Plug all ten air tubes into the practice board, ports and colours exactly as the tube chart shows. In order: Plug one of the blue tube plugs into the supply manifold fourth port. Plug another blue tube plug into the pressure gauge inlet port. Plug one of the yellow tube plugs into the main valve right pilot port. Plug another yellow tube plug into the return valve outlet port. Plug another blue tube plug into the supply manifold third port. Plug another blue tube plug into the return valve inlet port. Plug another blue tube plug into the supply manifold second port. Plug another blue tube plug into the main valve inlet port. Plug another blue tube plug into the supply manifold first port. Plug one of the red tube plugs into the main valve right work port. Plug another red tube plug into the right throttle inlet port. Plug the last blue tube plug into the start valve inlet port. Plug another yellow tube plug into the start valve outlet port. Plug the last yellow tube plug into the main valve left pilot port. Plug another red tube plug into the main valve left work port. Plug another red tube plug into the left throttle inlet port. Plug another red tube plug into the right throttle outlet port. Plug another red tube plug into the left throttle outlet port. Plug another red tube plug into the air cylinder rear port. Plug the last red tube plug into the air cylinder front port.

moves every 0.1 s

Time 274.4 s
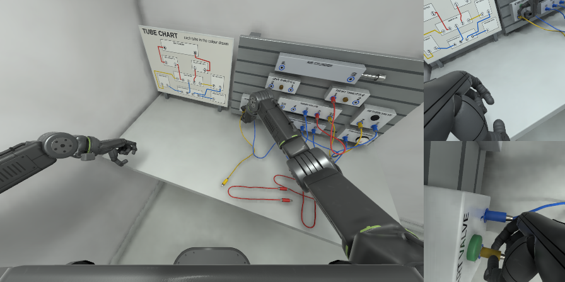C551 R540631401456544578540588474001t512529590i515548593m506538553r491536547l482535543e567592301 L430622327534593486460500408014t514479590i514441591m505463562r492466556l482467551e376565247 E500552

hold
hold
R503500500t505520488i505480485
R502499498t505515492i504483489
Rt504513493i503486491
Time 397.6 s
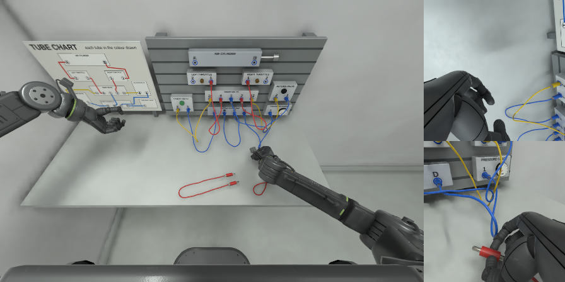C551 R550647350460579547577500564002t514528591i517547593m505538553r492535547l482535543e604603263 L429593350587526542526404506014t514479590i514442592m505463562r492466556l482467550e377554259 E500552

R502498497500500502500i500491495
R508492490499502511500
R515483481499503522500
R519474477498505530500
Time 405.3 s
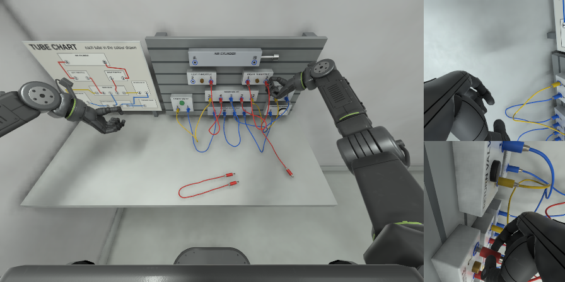C551 R557593399415502552498600494002t515528591i516547593m505538553r491536547l482535543e590573301 L429593350587526542526404506014t514479590i514442592m505463562r492466556l482467550e377554259 E500552

Rt501510495i502490494
Rt501509496i501491494
Rt501510495i500489493
R500499499
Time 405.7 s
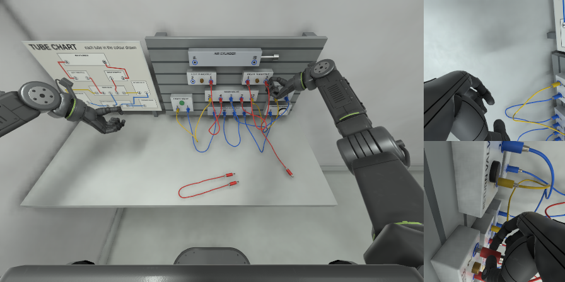C551 R557593399415502553498600494002t514528591i515548593m505538553r491536547l482535543e590573301 L429593350587526542526404506014t514479590i514442592m505463562r492466556l482467550e377554259 E500552

R500499500t502513493i501487491
R500499502t502511495i503488493
R500499504
R500499505t502514493i503486491
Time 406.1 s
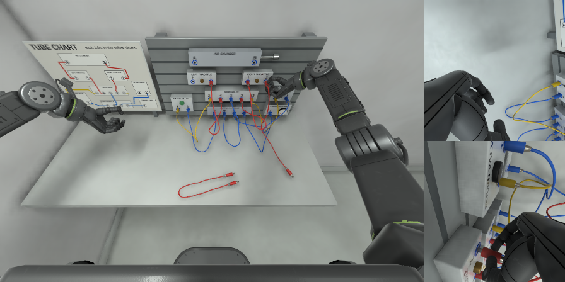C551 R557593400415502552498600494002t514528591i515548593m505538553r491536547l482535543e589572302 L429593350587526542526404506014t514479590i514442592m505463562r492466556l482467550e377554259 E500552

R500499505t503516492i504485490
R500498505t503517490i504483488
R500498506t504519489i504481486
R500499506t504521487i505479484
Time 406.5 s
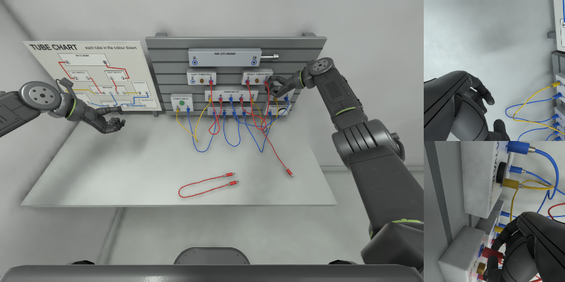C551 R557593401415502552498600494002t512528590i515548593m505538553r491536547l482535543e586571304 L429593350587526542526404506014t514479590i514442592m505463562r492466556l482467550e377554260 E500552

R500499505500500500500t505521487i505479483
hold
hold
hold
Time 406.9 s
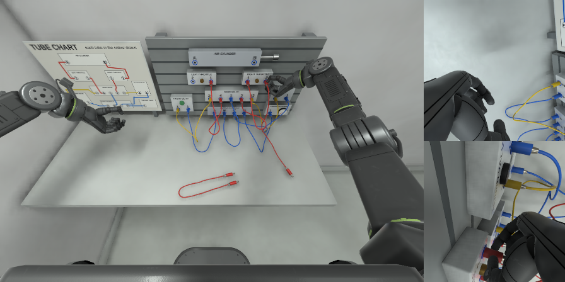C551 R557593402415502552498600494002t512529590i515548593m505538553r491536547l482535543e585569305 L429593350587526542526404506014t514479590i514442592m505463562r492466556l482467550e377554260 E500552

hold
R500499498t505519488i505480484
R500499496t504515492i504483489
Rt504512494i503486491
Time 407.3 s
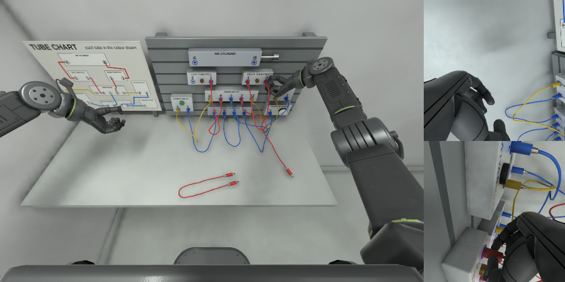C551 R557593401415502552498600494002t512528591i515548593m505538553r491536547l482535543e585570304 L429593350587526542526404506014t514479590i514442592m505463562r492466556l482467550e377554259 E500552

Rt503510495i502488492
R500498496t503508497i502491495
R500498497t502506498i500492496
hold
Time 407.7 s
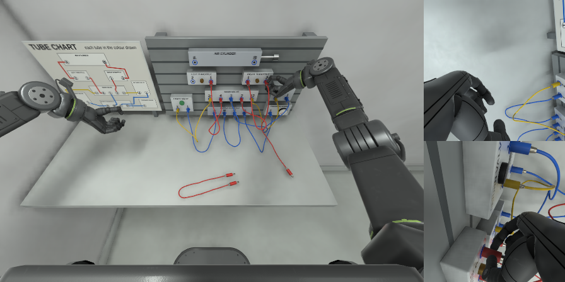C551 R557593401415502552498600494002t514528591i515548593m505538553r491536547l482535543e586571303 L429593350587526542526404506014t514479590i514442592m505463562r492466556l482467550e377554258 E500552

hold
hold
Rr500500501
Rt501505498i501493496m500500501
Rl500500501 L502500498501501500500
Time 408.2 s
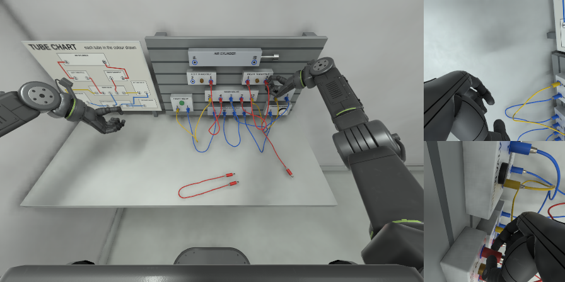C551 R557593401415502552498600494002t514528591i515548593m505538553r491536548l482535543e587571303 L429593349587526542526404506014t514479590i514442592m505463562r492466556l482467550e377554258 E500552

Rt501503498i501496497m500500502r500500501 L517508494508508504500
Rt501498499i500503498m500500505r500499504l500500503 L537518489517517508500
Rt500493500i499509499m500499507r501497505l501498505 L556526483524524512500
Rt500492501i499510499r500499505l500499503 L566529479527528514500
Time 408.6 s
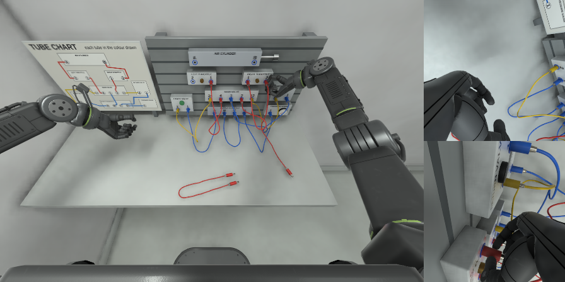C551 R557593401415502552498600494008t514524590i515554592m505537559r492534552l482534547e587571303 L441599346591527531534407484014t514479590i514442592m505463562r492466556l482467550e377555259 E500552

R506499491m500500504r500500504 L570529477528528516500
R512499483t500498500r500500502l500500501 L571528477527528516500
R518499474r500500502 L571528477527528517500
R522499468501499500500r500500501e535514473 L571527477527528517500e519518534
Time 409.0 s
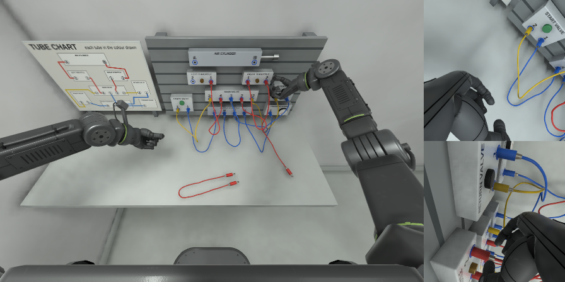C551 R561593396415502553498600494015t514521591i514559592m505537562r492534555l482533548e592574299 L463609339592539511538425446014t514479590i514442592m505463562r492466556l482467550e380560266 E500552

R524500456506494497500i500499500l500500501e543515462 L571528477527528518500e525522538
R525501441513487494500 L571528477528528519500e531526541
R519503429519481492500 L570530478528528520500
R509504422523477491500l501500501 L568532479528528521500
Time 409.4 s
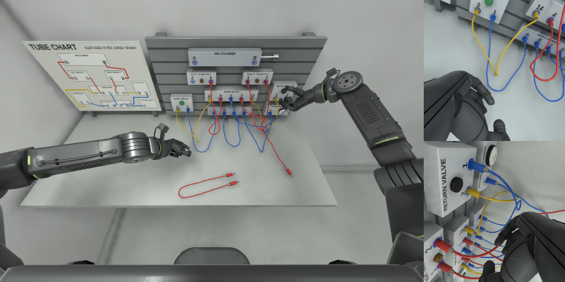C551 R568593378409501542505600508014t514521591i514558592m505537562r492534556l482533549e607579284 L486620332582557498529454416014t514479590i514442592m505463562r492466556l482467550e388568278 E500552

R498505420524476490500 L563534481528528523500
R489505420524476490500 L558537484528528524500e550530536
R485506420523477490500 L552542488527527524500e552528532
R484507419523477491500 L546545490525525523500e552526527
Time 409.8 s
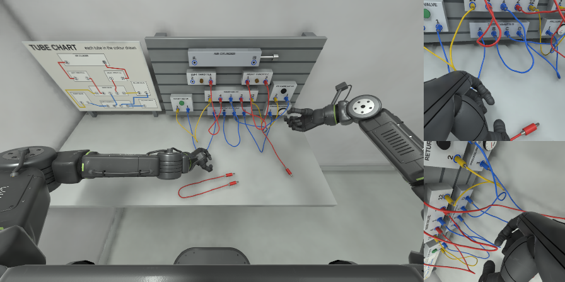C551 R565595352402504519511593535014t514521591i514558592m505537562r492534556l482533550e620581263 L504633327563577495508487401014t514479590i514442592m505463562r492466556l482467550e403578290 E500552

R487507419522478492500 L533536494519518518500e540520518
R491507419521480492500e529442444 L518522496e524512510
R494504438515485494500e521441463 L506509498505504505500
R495502463509490496500e512456482
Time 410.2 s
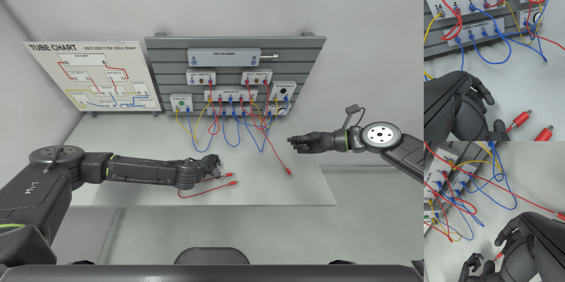C551 R562598328401510502509582556014t514521591i514558592m505537562r492534556l482533550e630566245 L510640326553585498496500400014t514479590i514442592m505463562r492466556l482467550e413583295 E500552

Re504481495
hold
R500500498
hold
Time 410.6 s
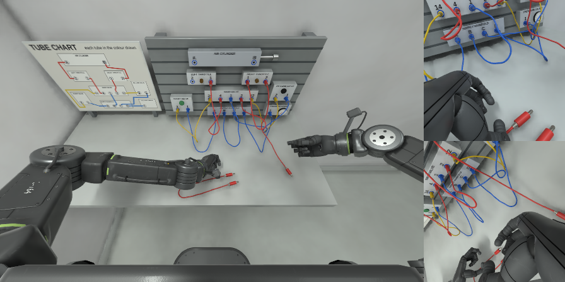C551 R562598326401511499508581558014t514521591i514558592m505537562r492534556l482533550e631560243 L510641326552585498496500400014t514479590i514442592m505463562r492466556l482467550e413583295 E500552

hold
hold
hold
R498499499 L498500500
R498499499 L498500500
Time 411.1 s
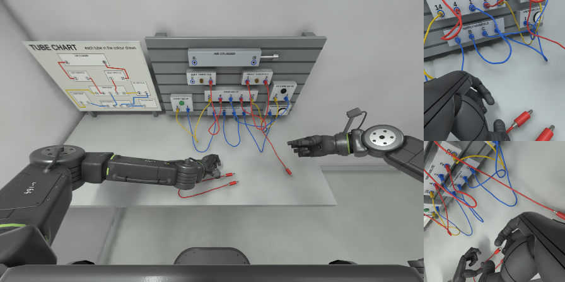C551 R562598326401511499508581558014t514521591i514558592m505537562r492534556l482533550e631560243 L510641326552585498496500400014t514479590i514442592m505463562r492466556l482467550e413583295 E500552

hold
L499500500
hold
hold
L508504499t500499500i500502500
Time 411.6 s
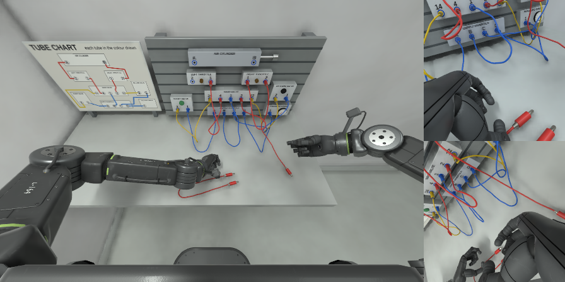C551 R562598326401511499508581558014t514521591i514558592m505537562r492534556l482533550e631561244 L510641326552585498496500400014t514479590i514442592m505463562r492466556l482467550e413583295 E500552

L516509498t500498500i500502499
L522514497501500500500t500496499i500504498m500500498r500500498l500500498
L522518497t501500500i500501500m500500501r500500499l501500500
L518521497t500498500i500502500m500500499l500500499e521516501
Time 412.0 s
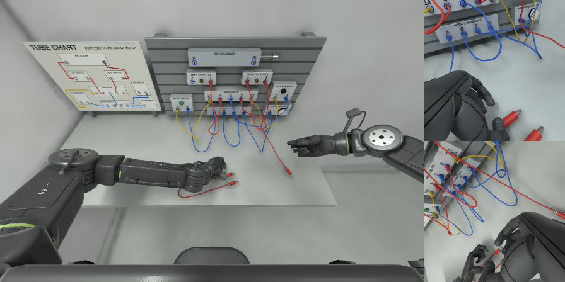C551 R561598326401511499508581558014t514521591i514558592m505537562r492534556l482533550e631561244 L517646326552585498496501400011t514477590i515445591m505464562r492466555l482467549e419587296 E500552

L512522498t500500501i500500501m500500501r500500501l500500501e517514499
L506520498t500499500i500502500e512511498
L503516499i500499500
Li500499500
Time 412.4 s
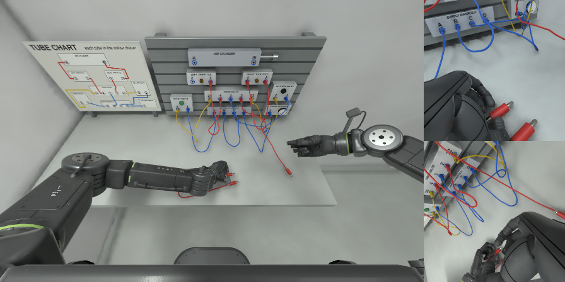C551 R561598326401511499508581558014t514521591i514558592m505537562r492534556l482533550e631561244 L519652326552585498496501400009t514476590i515445591m505464562r492466555l482467550e423591295 E500552

L500505499
L499501499t500501500
hold
hold
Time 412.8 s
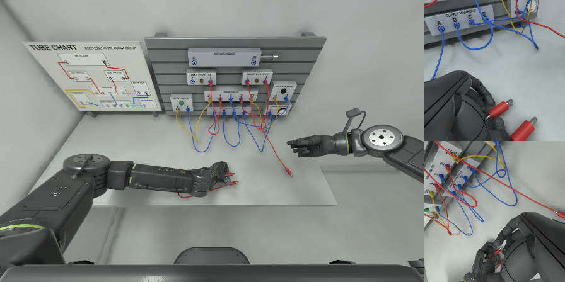C551 R561598326401511499508581558014t514521591i514558592m505537562r492534556l482533550e631561244 L519653326552585499496501400010t514477590i515444591m505463562r492466555l482467550e424592295 E500552

hold
Lt500495500i500505500
hold
hold
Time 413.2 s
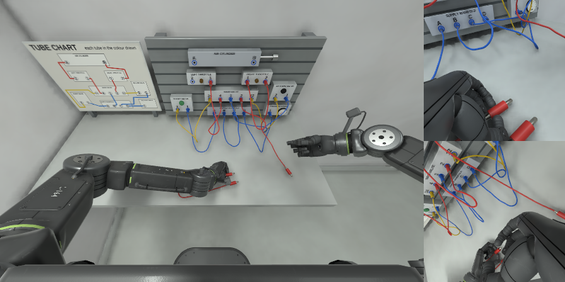C551 R561598326401511499508581558014t514521591i514558592m505537562r492534556l482533550e631561244 L519653326552585499496501400005t514473590i515448592m505463562r492466555l482467550e424592295 E500552

Li500505500
Lt500501499i500502499
Lt501495497i502507496m500500498r500500498l500500498
Lt502489494i503511493m500500497l501500498
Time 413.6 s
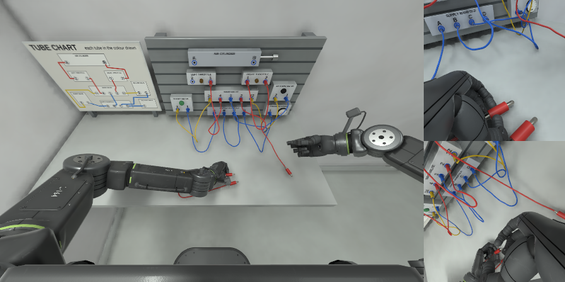C551 R561598326401511499508581558014t514521591i514558592m505537562r492534556l482533550e631561244 L519653326552585499496501400003t514473589i516451591m505463561r492466554l482467549e424592295 E500552

Lt502487494i503512493r500500497
Lt502487494i501513493m500500497l501499498
Lr500500498
L499498499m500500497r500500498l500500498
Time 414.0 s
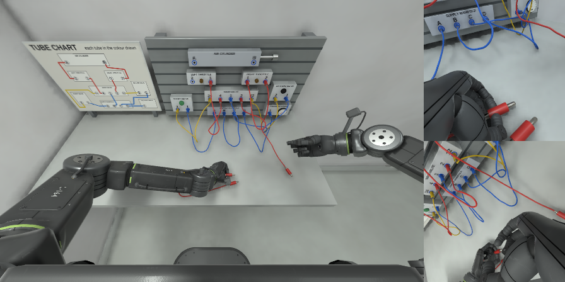C551 R561598326401511499508581558014t514521591i514558592m505537562r492534556l482533550e631561244 L519653326552585499496501400001t514471589i515452591m505463557r492466552l483466547e424592295 E500552

L499493499t503487494r500500498l500500498
L499488500
L499482499m500500498r500500498l500500498
L499481499
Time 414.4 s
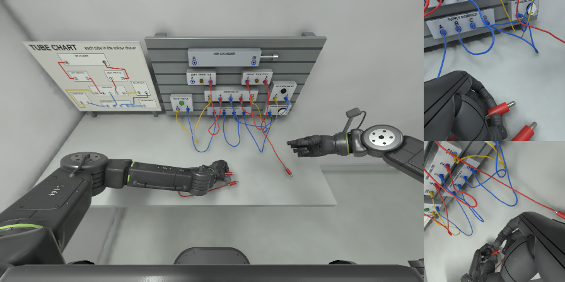C551 R561598326401511499508581558014t514521591i514558592m505537562r492534556l482533550e631561244 L519649326552585499496501400001t515471589i515452591m505463555r492467550l482467544e423591295 E500552

L499486499
Lm500499498r500499499l500499499
hold
hold
hold
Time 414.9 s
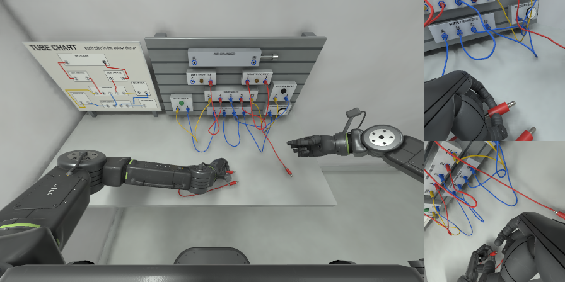C551 R561598326401511499508581558014t514521591i514558592m505537562r492534556l482533550e631561244 L519647326552585499496501400002t515471589i515452591m505462553r492466548l482466543e422589296 E500552

L493492499495493492500r500499499l500499499e490500496
L487485498489487485500e480501490
L481478499485482479500e472501484
L478474502483480477500
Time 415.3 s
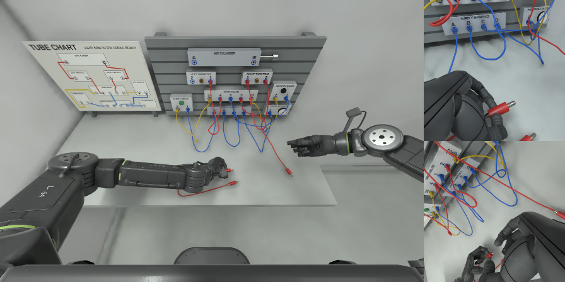C551 R561598326401511498508581558014t514521591i514558592m505537562r492534556l482533550e631561244 L516643326563578498507492401002t515471589i515452591m505462553r492465547l482465543e417589293 E500552

L476472505482480477500r499499499
L474471509481480477500
L473470513481480477500
L472469516481480477500
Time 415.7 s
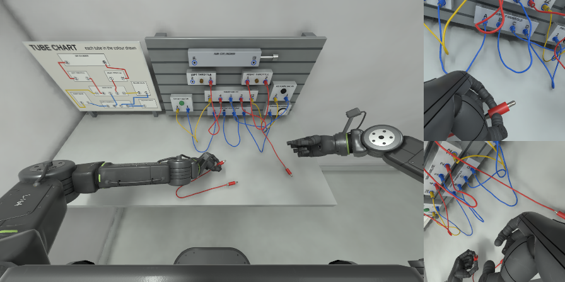C551 R562598326401511499508581558014t514521591i514558592m505537562r492534556l482533550e631561244 L509633328581559500523468408002t515471589i515452591m505462553r491464547l482465542e407588287 E500552

L472468519480480478500
L471467522480480478500e477482491
L472467526480480478500
L472467529480481478500
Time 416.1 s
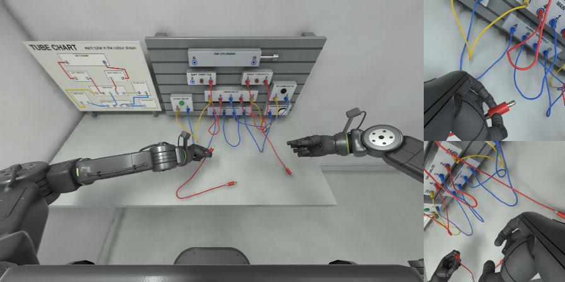C551 R562598326401511499508581558014t514521591i514558592m505537562r492534556l482533550e631561244 L501622336592538509531442425002t515471589i515452591m505462553r491464547l482465542e399583284 E500552

L474467533479481479500
L474468537479481479500
L476468541478481479500
L477470544478481480500
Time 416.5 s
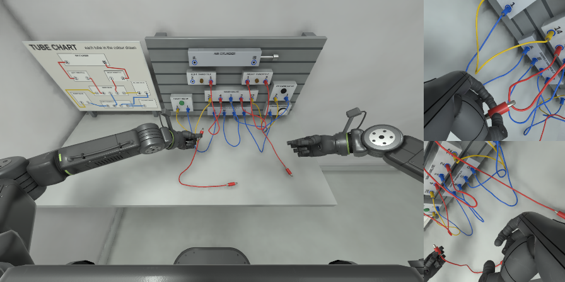C551 R562598326401511499508581558014t514521591i514558592m505537562r492534556l482533550e631561244 L492611348596519522528419448002t515471590i515452591m505462553r491464547l481465542e396578283 E500552

L480471547477481480500
L483472548477482481500e509489515
L487474549478482481500e514490519
L490477549479483483500
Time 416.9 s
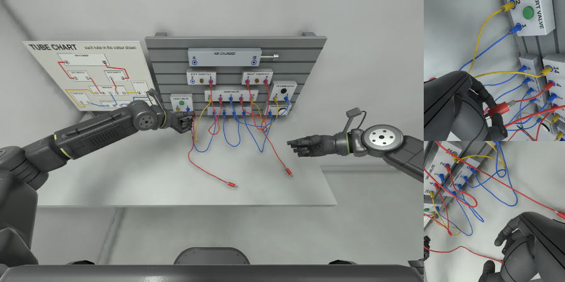C551 R562598326401511499508581558014t514521591i514558592m505537562r492534556l482533550e631561244 L486602364592506538517404476002t515471590i515452591m505462553r491464547l481465542e398574287 E500552

L493481547482485485500
L495484545484488488500
L497486543488491491500
L498488542492494494500
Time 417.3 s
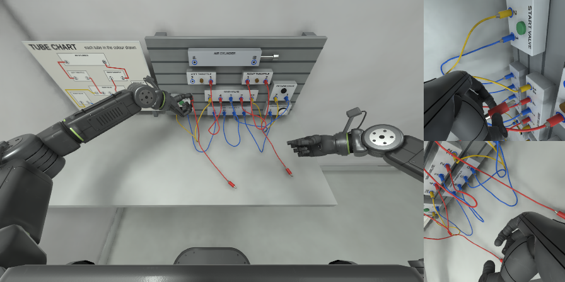C551 R562598326401511499508581558014t514521591i514558592m505537562r492534556l482533550e631560243 L484596380586502550504400496002t515471590i515452591m505462553r491464547l481465542e405573294 E500552

L501490541496496496500
L502491539
L503494528
hold
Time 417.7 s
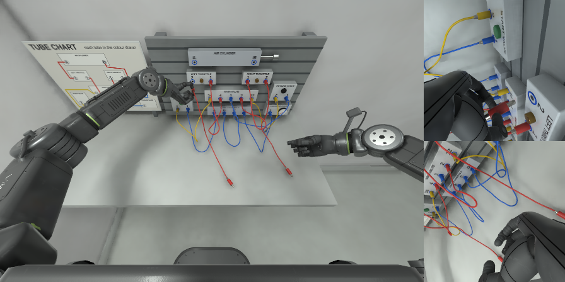C551 R562598326401511499508581558014t514521591i514558592m505537562r492534556l482533550e631560243 L485594392585500553500400500002t515471590i515452591m505462553r491464547l481465542e415572301 E500552

L500498505
hold
hold
hold
